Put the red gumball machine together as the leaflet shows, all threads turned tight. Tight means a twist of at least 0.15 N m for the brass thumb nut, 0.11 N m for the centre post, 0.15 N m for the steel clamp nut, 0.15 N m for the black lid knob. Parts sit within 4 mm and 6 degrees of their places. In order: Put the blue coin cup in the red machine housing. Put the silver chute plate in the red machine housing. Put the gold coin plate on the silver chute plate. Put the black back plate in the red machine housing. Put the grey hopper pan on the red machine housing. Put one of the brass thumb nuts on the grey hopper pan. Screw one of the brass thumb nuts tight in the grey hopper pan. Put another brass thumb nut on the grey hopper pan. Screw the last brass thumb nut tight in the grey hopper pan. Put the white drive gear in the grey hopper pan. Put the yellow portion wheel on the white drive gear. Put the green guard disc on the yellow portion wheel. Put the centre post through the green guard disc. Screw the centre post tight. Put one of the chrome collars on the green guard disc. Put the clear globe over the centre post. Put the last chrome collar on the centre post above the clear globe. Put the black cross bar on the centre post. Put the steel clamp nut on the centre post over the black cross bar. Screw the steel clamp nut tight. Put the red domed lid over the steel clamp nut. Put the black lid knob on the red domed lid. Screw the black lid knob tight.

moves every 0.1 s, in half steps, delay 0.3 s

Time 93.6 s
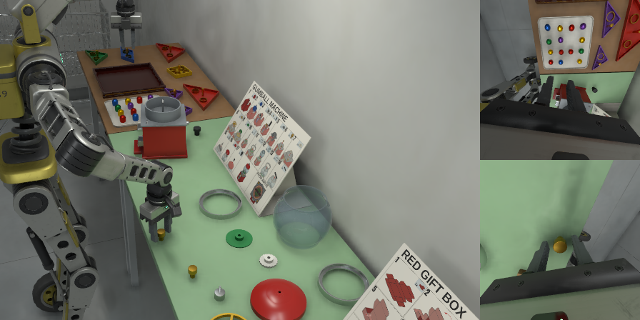C533 R460752536500600501438500422023e425654490 L408682720500600500599500512026e338639730

hold
R498478502
R498456509500496500500
R493436528500484500500
R490424545500474500500
R489416555500466500500
R486412562500464500500
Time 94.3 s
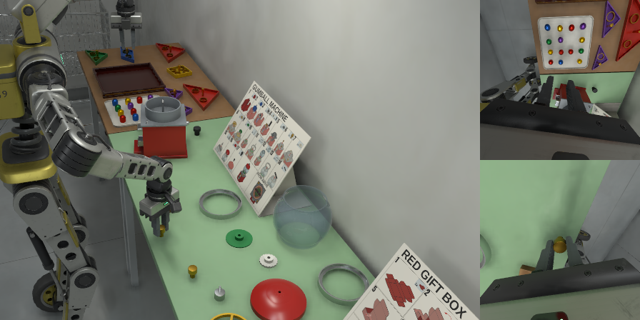C533 R460746537500600501440500420023e422653488 L408682720500600500599500512026e338639730

R486410564500464500500
R486412564500462500500
R486412564500462500500
R485414566500460500500
R483430579500454500500e560466547
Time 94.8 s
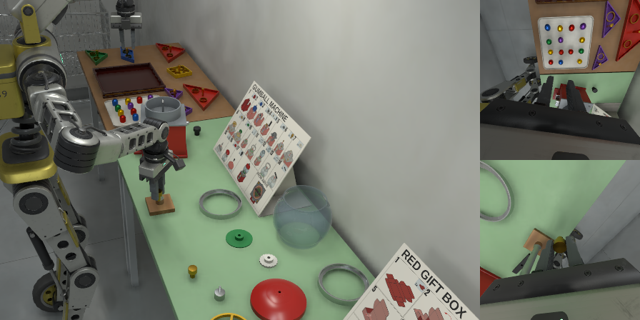C533 R456722553501600501469501405023e426651490 L408682720500600500599500512026e338639730

R481448589500448502500
R479470600500442502500
R478486606500438500500
R476494607500438500500
R476496607502438500500
